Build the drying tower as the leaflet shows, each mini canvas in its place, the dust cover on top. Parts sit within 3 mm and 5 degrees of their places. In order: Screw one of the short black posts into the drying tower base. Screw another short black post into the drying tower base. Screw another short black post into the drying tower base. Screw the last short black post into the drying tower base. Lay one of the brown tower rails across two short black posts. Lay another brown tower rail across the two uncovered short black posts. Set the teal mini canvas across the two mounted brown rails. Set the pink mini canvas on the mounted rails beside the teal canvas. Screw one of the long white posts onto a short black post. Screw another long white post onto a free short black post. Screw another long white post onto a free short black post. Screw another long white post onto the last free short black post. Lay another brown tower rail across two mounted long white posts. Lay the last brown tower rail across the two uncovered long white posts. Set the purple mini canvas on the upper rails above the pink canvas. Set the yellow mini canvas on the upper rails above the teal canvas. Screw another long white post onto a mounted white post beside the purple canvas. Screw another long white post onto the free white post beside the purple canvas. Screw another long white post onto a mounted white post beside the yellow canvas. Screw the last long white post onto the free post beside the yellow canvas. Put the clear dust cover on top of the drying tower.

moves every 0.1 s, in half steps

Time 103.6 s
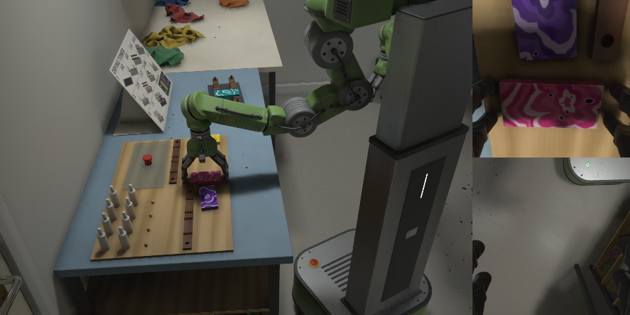C536 R637719649500600500411500454126t518426647i518574647m482574647r482426647e642685577 L462719523500600500400500496114t518566647i518435647m482435647r482565647e537674531

hold
hold
Lt500494500i500505500m500504500r500494500
Lt500488500i500510500m500510500r500489500
Lt500489500i500511500m500511500r500489500
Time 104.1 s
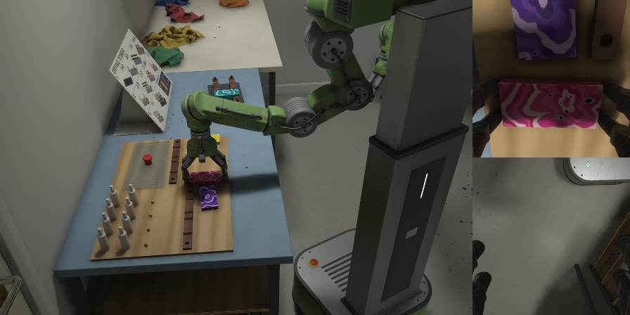C536 R637719649500600500411500454126t518426647i518574647m482574647r482426647e642685577 L462719523500600500400500496099t518557647i518442647m482441647r482557647e537674531

Li500504500m500503500r500495500
Lt500506500i500501500
Lt500502501i500507501m500506501r500493501
Lt500497501i500513501m500513501r500487501
Lt500492501i500515501m500515501r500484501
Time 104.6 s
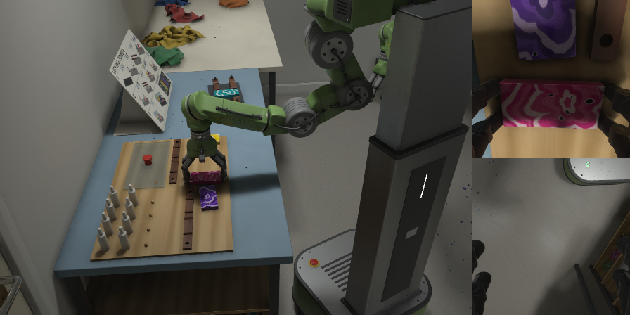C536 R637719649500600500411500454126t518426647i518574647m482574647r482426647e642685577 L462719523500600500400500496097t518558648i518445647m482444647r482556647e537674531

hold
Lr500483501
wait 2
L501480503
L502464510
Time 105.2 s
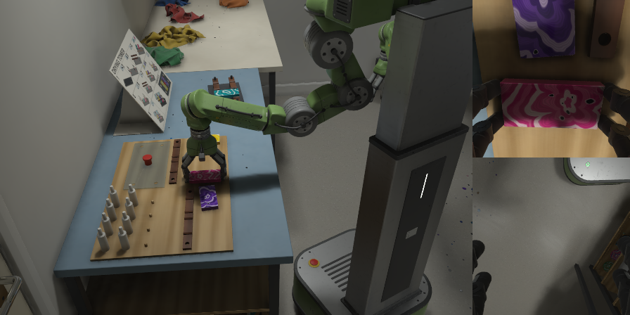C536 R637719649500600500411500454126t518426647i518574647m482574647r482426647e642685577 L462717523500600500400500496096t518557648i518445647m482445647r482556647e537673531

L500454538
L497458572
L495468602500498500500
L497478621
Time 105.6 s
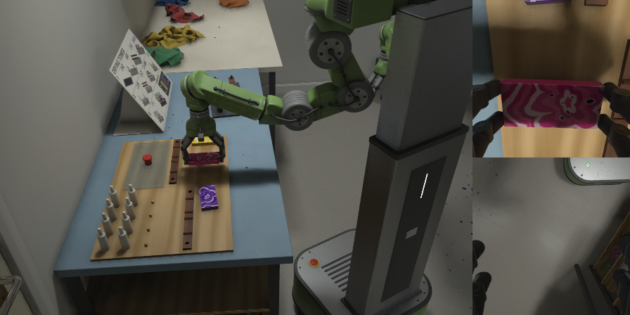C536 R637719649500600500411500454126t518426647i518574647m482574647r482426647e642685577 L461709539500600499400500495096t518557648i518445647m482445647r482556647e535669534

L499486631
L503486632503498499500
L507488632
L510486631502498501500e478490541
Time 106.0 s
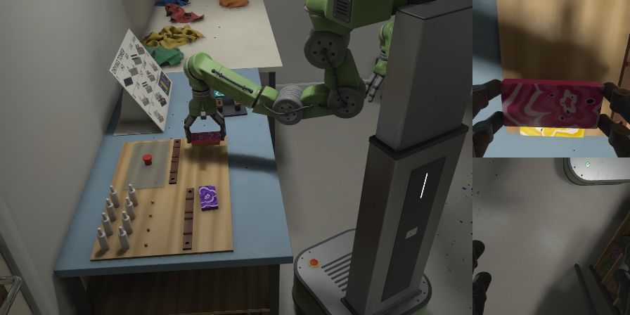C536 R637719649500600500411500454126t518426647i518574647m482574647r482426647e642685577 L462707567500600499400500494096t518557648i518445647m482445647r482556647e531669541

L513486630502498501500e478486545
L515484629e479482548
L519486631503498499500e479476552
L520486629e477476558
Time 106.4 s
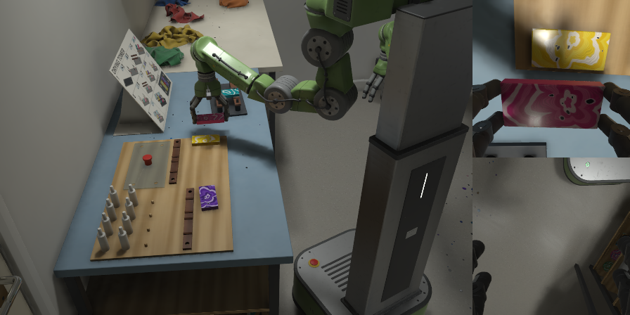C536 R637719649500600500411500454126t518426647i518574647m482574647r482426647e642685577 L465704594500600499400500492096t518557648i518445647m482445647r482556647e527664551

L520486629502498501500e476484564
L520486629502496501500e475486570
L522486630
L522484630
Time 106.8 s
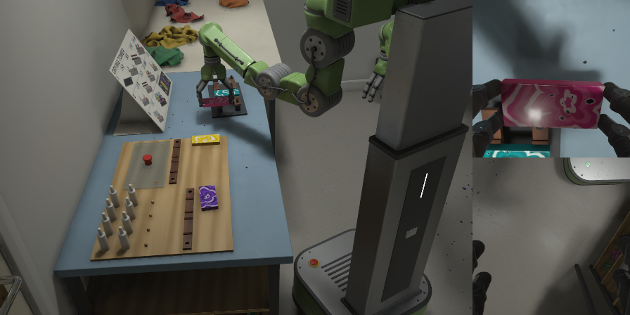C536 R637719649500600500411500454126t518426647i518574647m482574647r482426647e642685577 L470702620500600498400500491096t518557648i518445647m482445647r482556647e521660566

L522486630
L520486629504498502500
L520486629
L518486629504498502500
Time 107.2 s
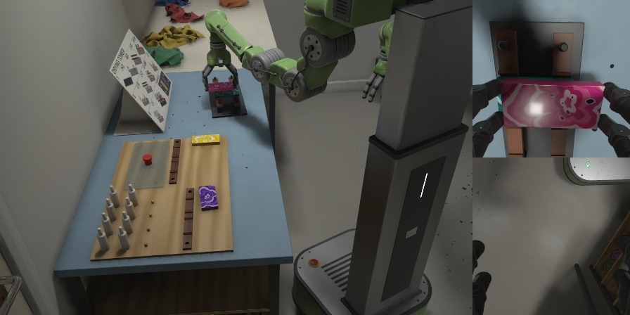C536 R637719649500600500411500454126t518426647i518574647m482574647r482426647e642685577 L474699648500600499401500490096t518557648i518445647m482445647r482556647e517655584

L514492622
L512502608
L508516575
L504526542504498500500
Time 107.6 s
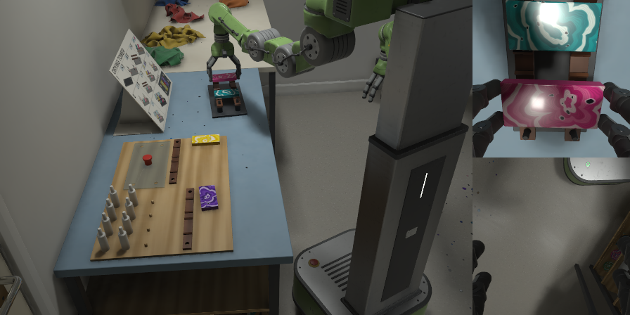C536 R637720649500600500411500454126t518426647i518574647m482574647r482426647e642685577 L477700666500600498401500489096t518557648i518445647m482445647r482556647e515643600

L499522515
hold
L499498497502500501500
hold
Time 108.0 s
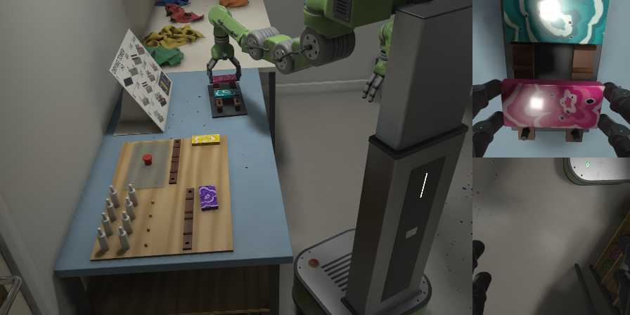C536 R637719649500600500411500454126t518426647i518574647m482574647r482426647e642685577 L477703669500600500401500488096t518557648i518445647m482445647r482556647e515643602

hold
L499510497
L499522497
L500524496497500501500
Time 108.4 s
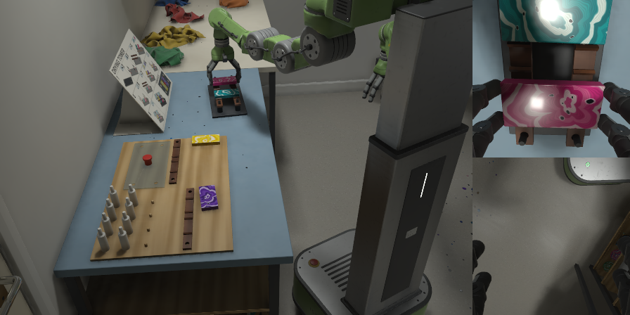C536 R637720649500600500411500454126t518426647i518574647m482574647r482426647e642685577 L476706669500600499401500488096t518557648i518445647m482445647r482556647e515643602

L502518496
L501514498
L502514496
hold
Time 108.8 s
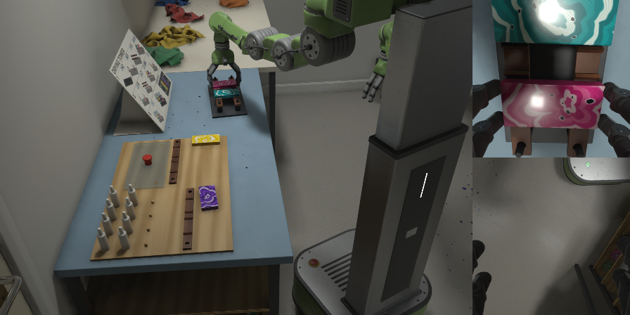C536 R637720649500600500411500454126t518426647i518574647m482574647r482426647e642685577 L476710669500600498401500488096t518557648i518445647m482445647r482556647e515643602

hold
hold
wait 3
L503500495
hold
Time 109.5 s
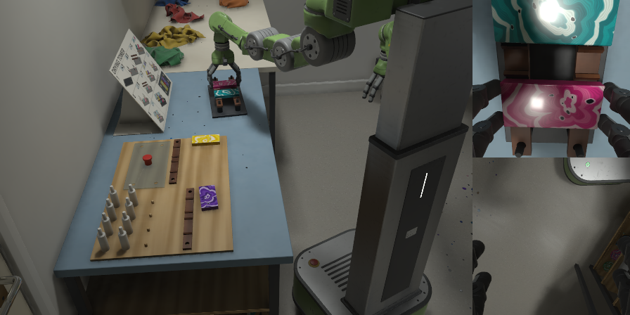C536 R637720649500600500411500454126t518426647i518574647m482574647r482426647e642685577 L476710669500600499401500488096t518557648i518445647m482445647r482556647e515643602

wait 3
L502498496t500496501i500510501m500510501r500488501
Lt500499500i500503500m500503500r500496500
L502496496t500501500i500499500m500499500r500501500
L502494496t500501500i500499500m500499500r500501500
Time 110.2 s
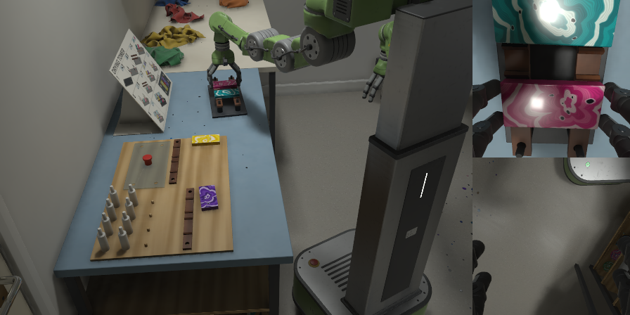C536 R637720649500600500411500454126t518426647i518574647m482574647r482426647e642685577 L476710668500600498401500488098t518558648i518444647m482444647r482557646e515644602

L501488498t500502500i500498500m500498500r500501500
L501482498t500502500i500498500m500498500r500502500
L501472498t500505500i500494500m500494500r500506500
L502470496t500505499i500493500m500494500r500507500
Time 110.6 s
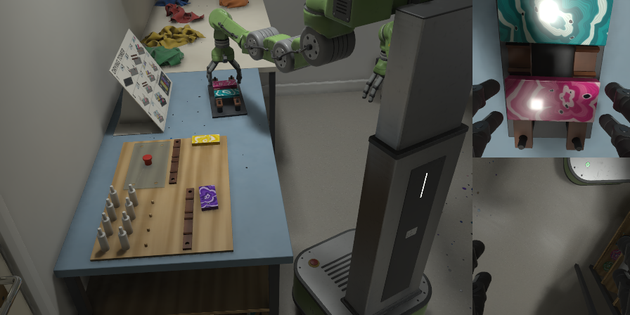C536 R637719649500600500411500454126t518426647i518574647m482574647r482426647e642685577 L476706669500600499401499488107t518562648i518440647m482439647r482562646e515643602

L502476496m500495500
hold
hold
hold
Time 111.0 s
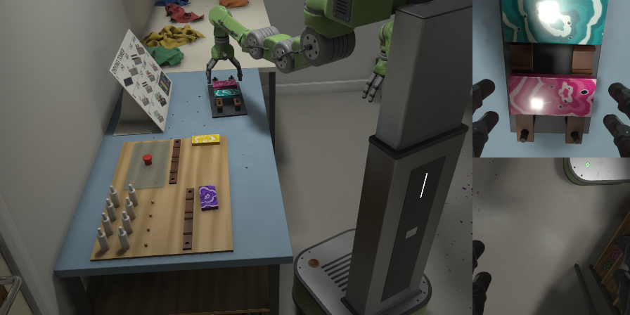C536 R637719649500600500411500454126t518426647i518574647m482574647r482426647e642685577 L476704668500600498401499488112t518564647i518436647m482436647r482565646e515642602

L497482488501496498500t500495499i500502499m500501499r500497500
L491466472503492499500t500490499i500507499m500507499r500491500
L478464436502484501500t500488500i500511500m500511500r500488500
L468476400502474501500i500512500m500512500r500488500
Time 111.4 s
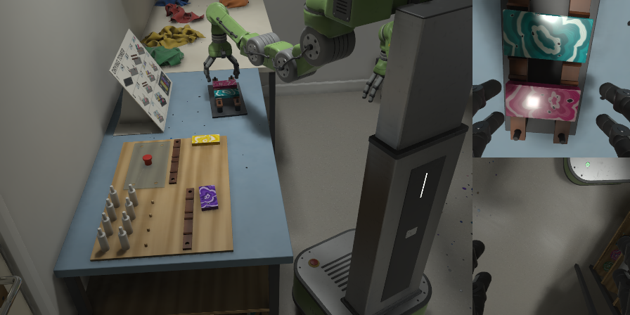C536 R637720649500600500411500454126t518426647i518574647m482574647r482426647e642685577 L473698660500600500402499480093t518553646i518445647m482444647r482555646e515646597

L459486378504462500500t500495500i500513500m500512500r500488500
L455494367506456501500t500497500i500512500m500512500r500487500
L454498365505450503500t500495500i500512500m500512500r500488500
L456500366505446504500t500494500i500512500m500512500r500488500
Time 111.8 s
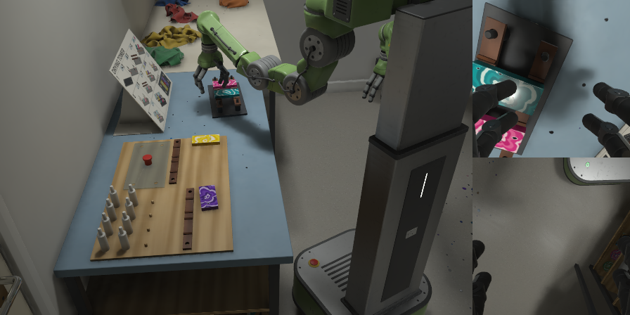C536 R637719649500600500411500454126t518426647i518574647m482574647r482426647e642685577 L465697637498600505411500455075t518549646i518458646m482457647r482542646e515659579

L457498373505442504500t500492500i500512500m500512500r500488500
Re499502502 L459498378505442504500t500491500i500512500m500512500r500488500e508520428
L460498381503442504500t500490500i500505500m500505500r500495500
L462500384502442505500t500488500i500505500m500505500r500495500
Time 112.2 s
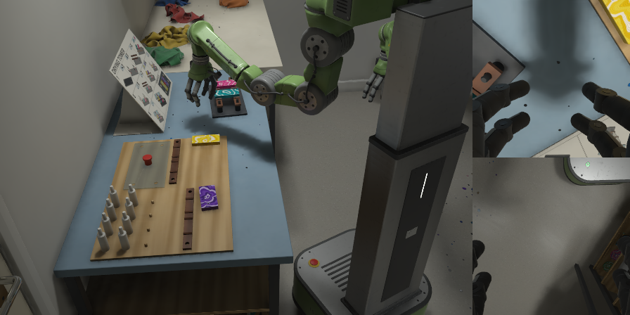C536 R637719649500600500411500454126t518426647i518574647m482574647r482426647e642685577 L455696609491599507440500420049t518536647i518471647m482470647r482529647e517664563

L462500389504442506500t500492500i500501500m500501500r500499500
L463498393503442508500t500495499i500512498m500512498r500488498
L464498394501442507500t500498500i500501500m500502500r500499500
L466500395501442507500t500496499i500504499m500504499r500496499
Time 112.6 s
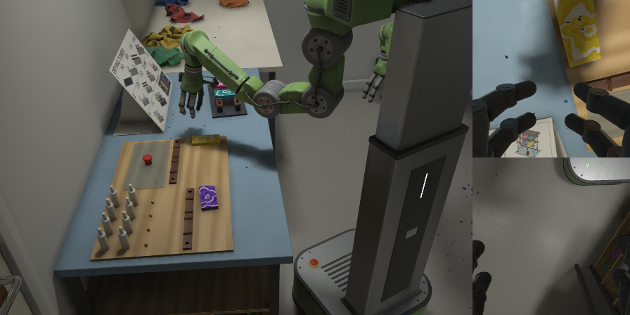C536 R637719649500600500411500454126t518426647i518574647m482574647r482426647e642685577 L447696588484599505477501403036t518529646i518477646m482476646r482523646e518669554

L467500398500444509500t500488497i500512496m500513496r500488496
L466498399498444508500t500498501i500497501m500498501r500503501
L466498399498442508500
L466498399497442507500t500505502m500491502
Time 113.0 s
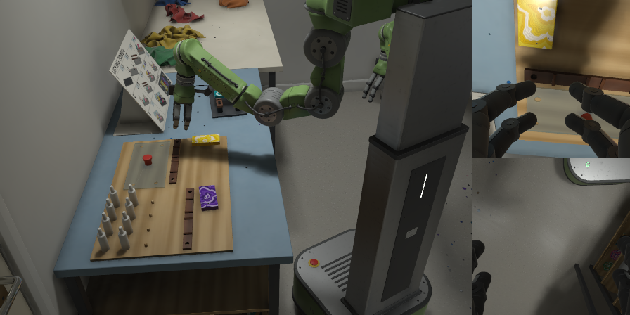C536 R637719649500600500411500454126t518426647i518574647m482574647r482426647e642685577 L440696567478597497518501402034t518525647i518476647m482476647r482524646e517673547

L464498399496444509500
L464496399496444509500i500499500
L465496397496442509500
L464496394494442508500
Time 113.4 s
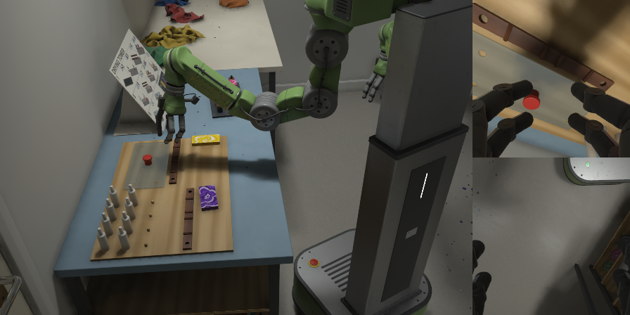C536 R637719649500600500411500454126t518426647i518574647m482574647r482426647e642685577 L432696545476596485556501417037t518527647i518474647m482473647r482526647e513674542

L462498391492444507500
L460498385493444505500
L459496383493444505500
L457496377493444505500
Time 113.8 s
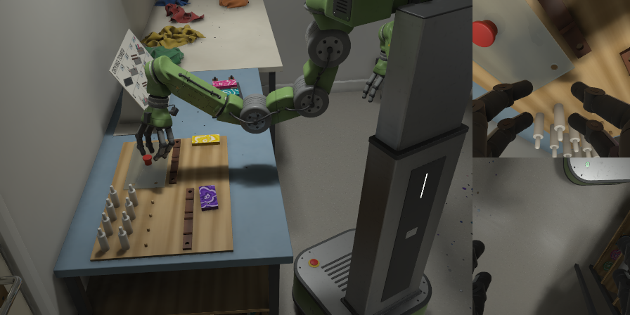C536 R637719649500600500411500454126t518426647i518574647m482574647r482426647e642685577 L423696521482594472584500446037t518527647i518474647m482473647r482526647e505672536

L456496375491446505500
L455496372491450505500
L456494375491456505500
L459496383494464504500
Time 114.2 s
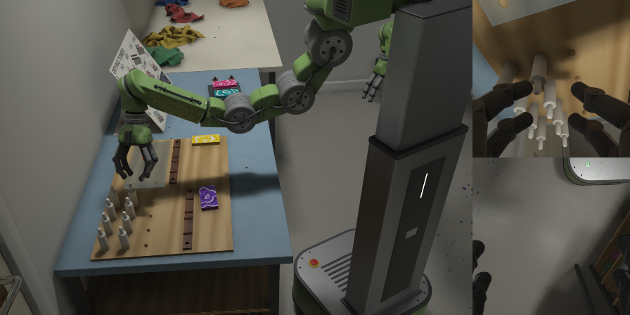C536 R637719649500600500411500454126t518426647i518574647m482574647r482426647e642685577 L414696495492592462598499478037t518527647i518474647m482473647r482526647e492666528

L469496407496474503500
L479496437496484503500
L491496469
hold
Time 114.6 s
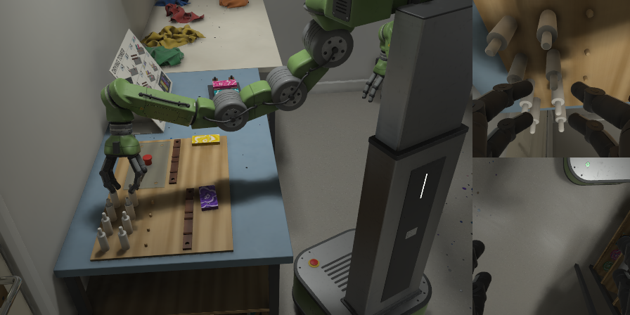C536 R637719649500600500411500454126t518426647i518574647m482574647r482426647e642685577 L410695483496591460599500488037t518527647i518474647m482473647r482526647e486659521

hold
L502498501
L503500499500500500500
L503514495
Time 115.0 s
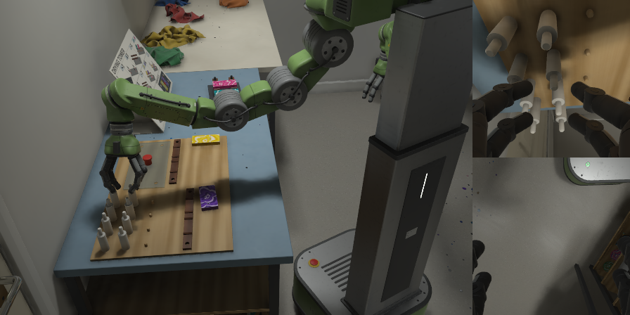C536 R637719649500600500411500454126t518426647i518574647m482574647r482426647e642685577 L410696483495591459599500488037t518527647i518474647m482473647r482526647e486660521

L503530488
L504546482
L504552478
L502548477
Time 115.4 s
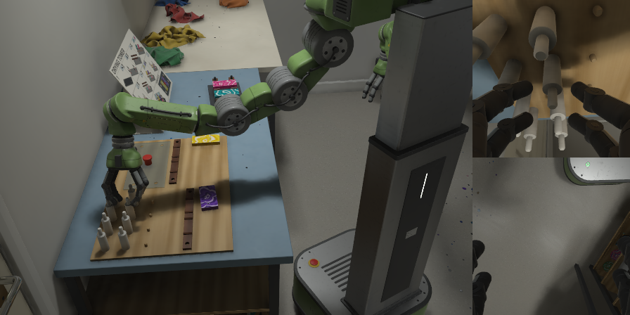C536 R637719649500600500411500454126t518426647i518574647m482574647r482426647e642685577 L410704480496591460599499488037t518527647i518474647m482473647r482526647e487663520

L501536480
L501518489
L504506497
hold
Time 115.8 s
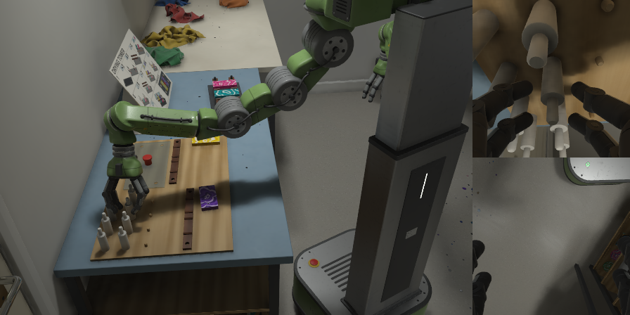C536 R637719649500600500411500454126t518426647i518574647m482574647r482426647e642685577 L410709478496591460599500488037t518527647i518474647m482473647r482526647e487664519

hold
hold
hold
L502496501
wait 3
Lt500497500i500503500m500503500r500497500
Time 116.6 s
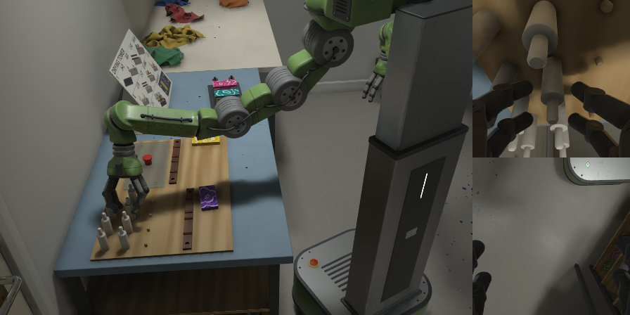C536 R637719649500600500411500454126t518426647i518574647m482574647r482426647e642685577 L410709478495591459599500488037t518527647i518474647m482473647r482526647e487664519

Lt500491500i500509500m500508500r500491500
Lt500488500i500512500m500512500r500488500
Lt500498499i500503499m500503499r500497499
Lt500494498i500509497m500509497r500491497
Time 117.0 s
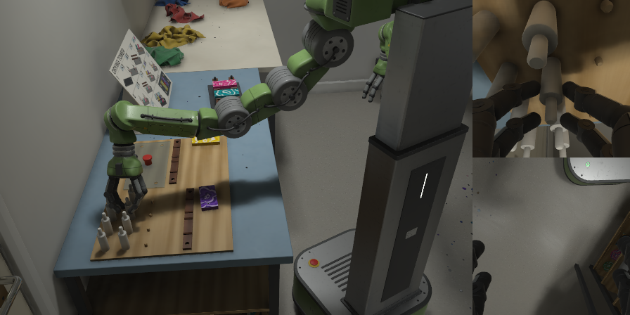C536 R637719649500600500411500454126t518426647i518574647m482574647r482426647e642685577 L410709478495591460599500488020t518518647i518482647m482482646r482517647e487664519

Lt500490496i500514495m500513495r500487495
Lt500487496i500517494m500516495r500484494
Lt500489496m500510496
Lt500489496i500517494m500506498r500494498
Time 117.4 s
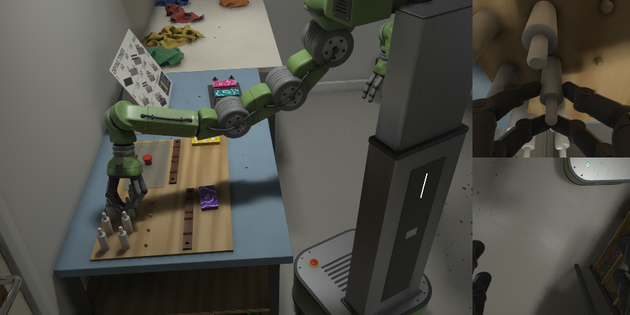C536 R637719649500600500411500454126t518426647i518574647m482574647r482426647e642685577 L410709478495591460599500488016t518516646i518484646m482494642r482506642e487664519

hold
hold
L504478502
L505456504
L515436520502504501500
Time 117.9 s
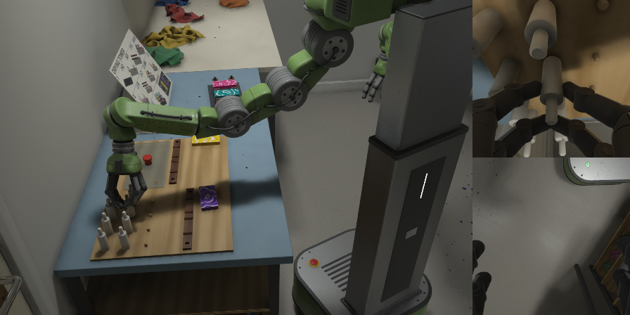C536 R637719649500600500411500454126t518426647i518574647m482574647r482426647e642685577 L410705478495591460599500488016t518516646i518484646m482493643r482506643e487663519

L530430543500510500500
L548440576500518500500
L561456600500524500500
L566474616501530498500
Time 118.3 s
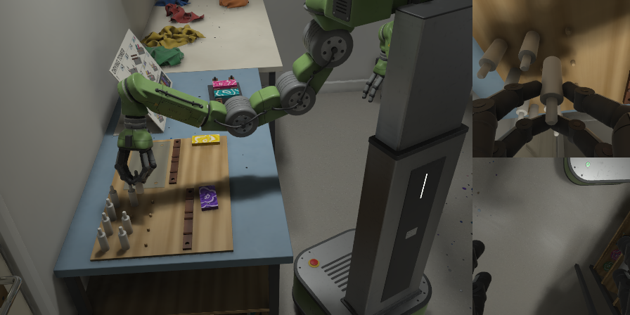C536 R637719649500600500411500454126t518426647i518574647m482574647r482426647e642685577 L416694489491591460598501479016t518516646i518484646m482493643r482506643e495668526

L564486622499534497500
L559494626499536497500
L557496627501540498500
L552498627501544498500
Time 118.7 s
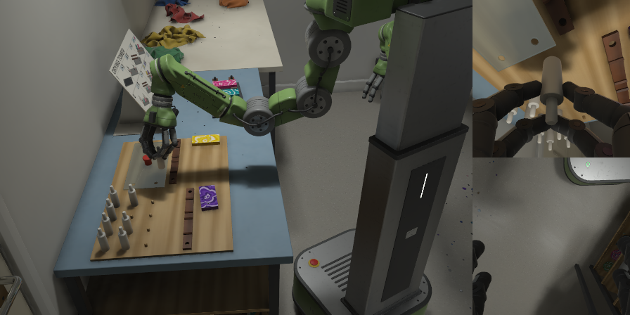C536 R637719649500600500411500454126t518426647i518574647m482574647r482426647e642685577 L429691515481591463590501456016t518516646i518484646m482493643r482506643e508674536

L549498628501546498500
L546498631501548498500
L544496630501550498500
L540496630501552498500
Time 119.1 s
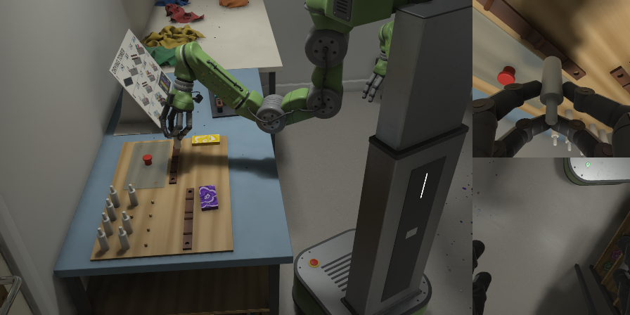C536 R637719649500600500411500454126t518426647i518574647m482574647r482426647e642685577 L438691541470591471570500429016t518516646i518484646m482493643r482506643e519677544

L537496631501554498500
L534498632501554498500
L533498631501556498500
L532498633501556498500
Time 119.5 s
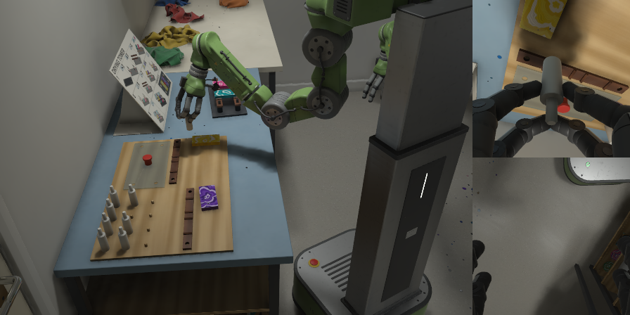C536 R637719649500600500411500454126t518426647i518574647m482574647r482426647e642685577 L445690569462591483539500408016t518516646i518484646m482493643r482506643e524678550

L529496634503556499500
L527496633502556501500
L525496632502556501500
L525496634500554500500
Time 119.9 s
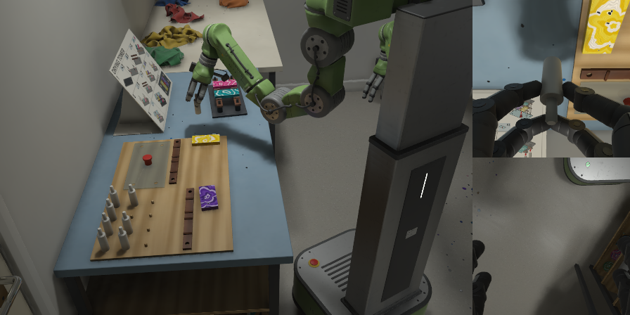C536 R637719649500600500411500454126t518426647i518574647m482574647r482426647e642685577 L451690600459591501496499400016t518516646i518484646m482493643r482506643e524678559

L525494634501554498500
L523494633503552499500
L523494633502552501500
L525496634502550501500
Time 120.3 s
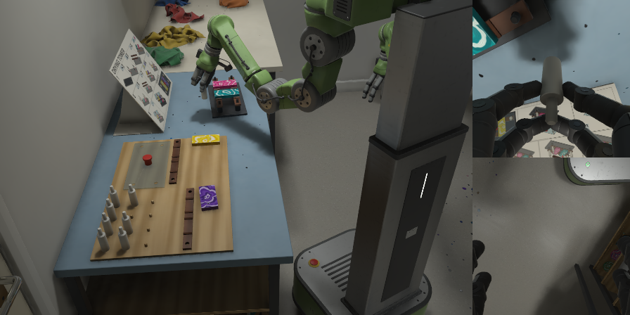C536 R637719649500600500411500454126t518426647i518574647m482574647r482426647e642685577 L455689628463592515461499408016t518516646i518484646m482493643r482506643e521674570

L525496634502548501500
L525494632503544499500
L527494633504542500500
L527494633504540500500
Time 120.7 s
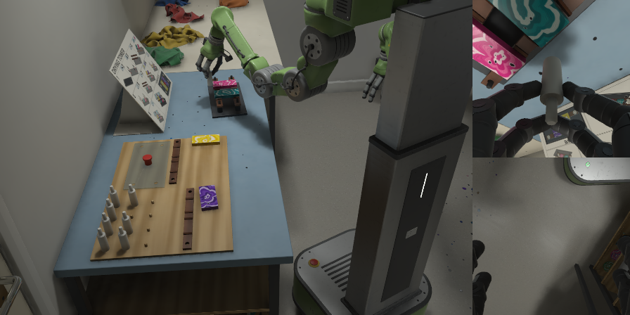C536 R637719649500600500411500454126t518426647i518574647m482574647r482426647e642685577 L460689652469592524437499423016t518516646i518484646m482493643r482506643e519667583

L528496631502536501500
L529502625502530501500
L530510612504526502500
L522522579504518500500
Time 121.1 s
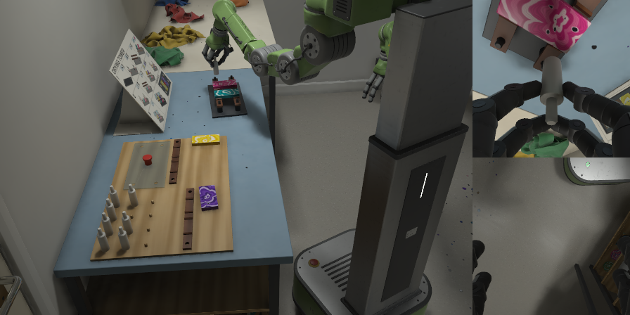C536 R637720649500600500411500454126t518426647i518574647m482574647r482426647e642685577 L466690682476592532419499441016t518516646i518484646m482493643r482506643e518654597

L514530544503510499500
L506524516
L501508503
hold
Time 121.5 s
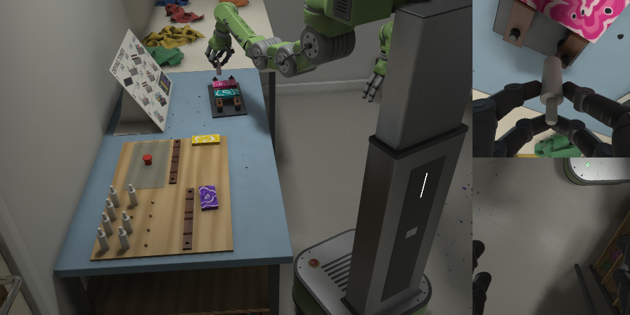C536 R637719649500600500411500454126t518426647i518574647m482574647r482426647e642685577 L468694688478592533416500445016t518516646i518484646m482493643r482506643e518651600

L499498497502500501500
hold
L495500496
L492500494
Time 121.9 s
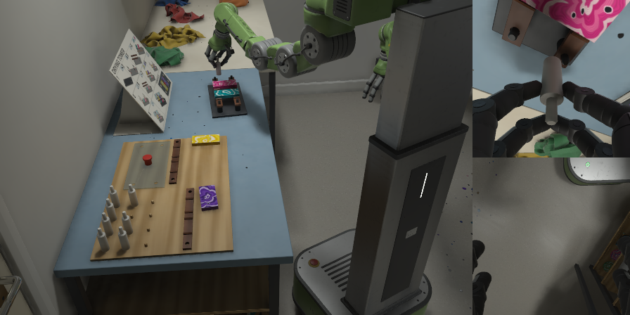C536 R637720649500600500411500454126t518426647i518574647m482574647r482426647e642685577 L468694688477591534416500445016t518516646i518484646m482493643r482506643e518651600

L490500493502500501500
L490498493
L490500493
L490500493502500501500
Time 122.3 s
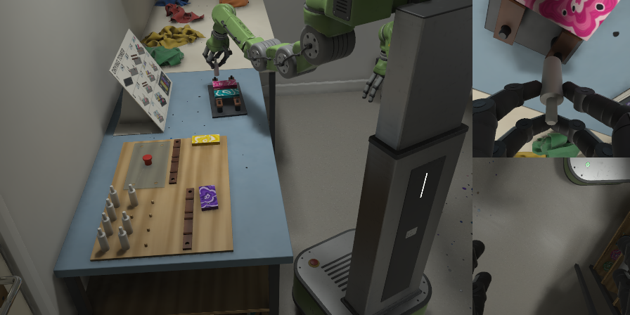C536 R637719649500600500411500454126t518426647i518574647m482574647r482426647e642685577 L465694687477591535416500445016t518516646i518484646m482493643r482506643e517652599

L492502494
L494502495502500501500
L495504496502500501500
L498508495
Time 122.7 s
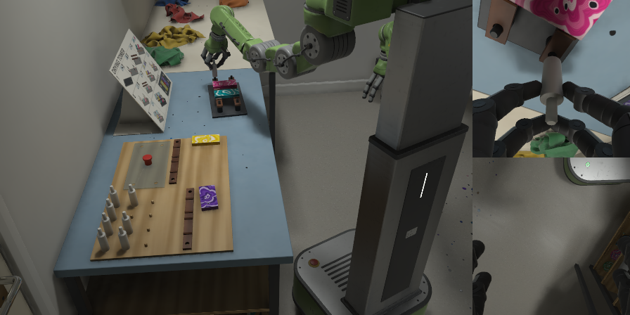C536 R637720649500600500411500454126t518426647i518574647m482574647r482426647e642685577 L464695686477590536416500445016t518516646i518484646m482493643r482506643e517653598

L500510496
L501510498
L501508498
L501508498
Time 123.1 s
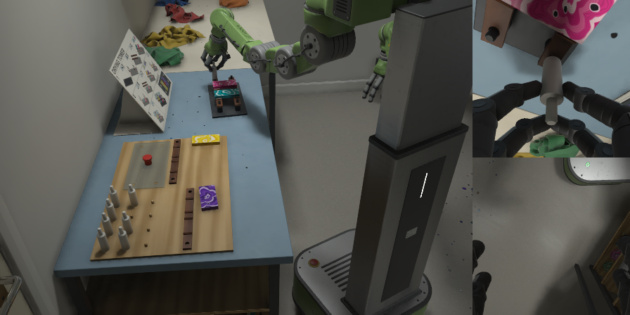C536 R637719649500600500411500454126t518426647i518574647m482574647r482426647e642685577 L464698686476590536416500445016t518516646i518484646m482493643r482506643e517654598

L502510496
L502510496
hold
hold
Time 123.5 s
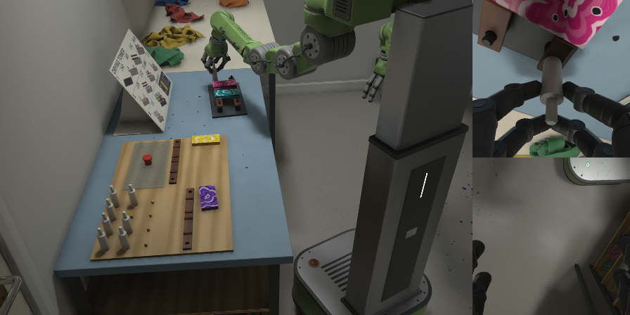C536 R637719649500600500411500454126t518426647i518574647m482574647r482426647e642685577 L464700686476590536416500445016t518516646i518484646m482493643r482506643e517654597

hold
Lt500491497i500513495m500504498r500496498
L501496498t500497499i500504498m500501499r500499499
Lt500501500i500499500m500499500r500501500
L501492498t500501500i500499500m500499500r500501500
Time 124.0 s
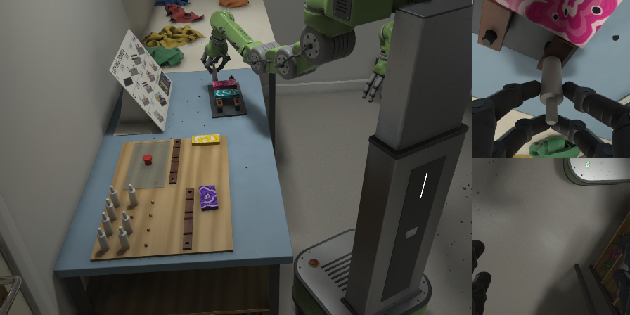C536 R637719649500600500411500454126t518426647i518574647m482574647r482426647e642685577 L464699686476590536416500445019t518517647i518483646m482493643r482507643e517654598

L502478496t500502500i500499500m500498500r500502500
L500460496t500502500i500498500m500498500r500502500
L499448484500498500500t500505500i500495500m500492501r500508501
L494446466500494500500t500507500i500492500m500486503r500515503
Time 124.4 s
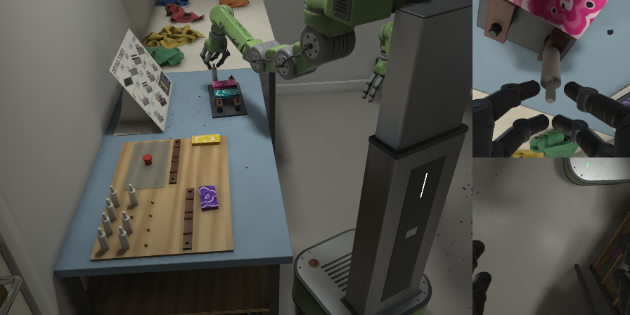C536 R637720649500600500411500454126t518426647i518574647m482574647r482426647e642685577 L463694686476590536416500445023t518520647i518481647m482491643r482509643e516653597

L487460430500488500500m500486503r500514503
L479478397500482500500m500490502r500511502
L475494372500474500500m500494501r500506501
L470500364498468499500
